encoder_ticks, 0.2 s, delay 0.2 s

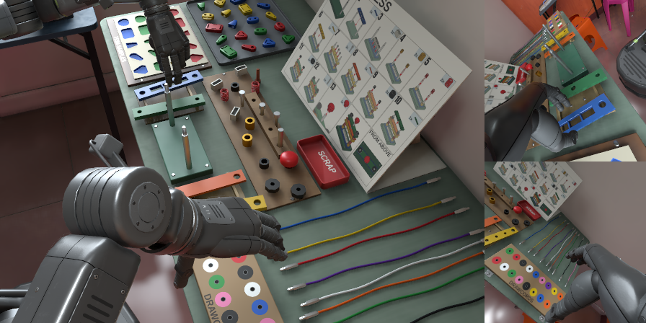R joints 125 73 -93 128 -96 75 -137, 439 -255 245, 0 0 -100, 97 25 0, 96, tips 15 -12 123, 21 106 124, 4 106 125, -13 107 122, -28 104 102. L joints 39 61 -18 89 99 -89 -67, 460 381 53, 0 0 -100, -20 98 0, 45, tips 15 -17 124, 24 -76 125, 6 -77 125, -10 -40 66, -21 -39 60. Torso joints 174. Camera 377 -574 784, 18 64 -74, 96 -28 -1
3470,2882,995,3507,955,2897,492,96,15,-12,123,21,106,124,4,106,125,-13,107,122,-28,104,102,2494,2745,1844,3058,3172,1037,1285,45,15,-17,124,24,-76,125,6,-77,125,-10,-40,66,-21,-39,60,174

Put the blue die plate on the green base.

3470,2882,995,3507,956,2898,491,96,15,-12,123,21,106,124,4,106,125,-13,107,122,-28,104,102,2492,2741,1840,3056,3166,1040,1282,45,15,-17,124,24,-77,125,6,-77,125,-10,-40,66,-21,-39,60,175
